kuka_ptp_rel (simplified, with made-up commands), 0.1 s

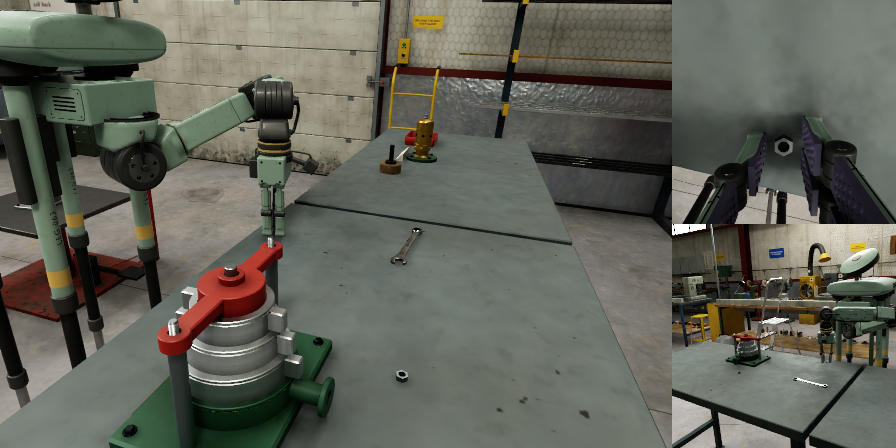R joints -63 110 72 125 64 93 -80, 586 -31 19, 0 0 -100, 24 -97 0, 26. Torso joints 583. Base. Camera 925 -781 359, -25 89 -38, 96 29 4

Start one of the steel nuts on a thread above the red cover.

PTP_REL {A1 0.02, A2 0.03, A3 0.06, A4 -0.01, A5 0.02, A6 -0.02, A7 -0.09}
GRIP(0.2)
